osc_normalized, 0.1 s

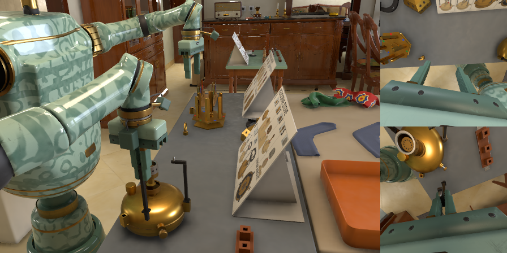R 383 -201 227, 1 0 -100, 98 -20 1, 8. L 394 365 316, 0 0 -100, -29 -96 0, 62. Base. Camera 604 -757 571, -18 91 -38, 98 18 -4

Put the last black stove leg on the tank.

[0.000, 0.000, 0.000, 0.000, 0.000, 0.000, 1.00, -0.001, -0.002, 0.001, 0.000, 0.000, 0.000, -0.13, 0.001, 0.024, -0.015]
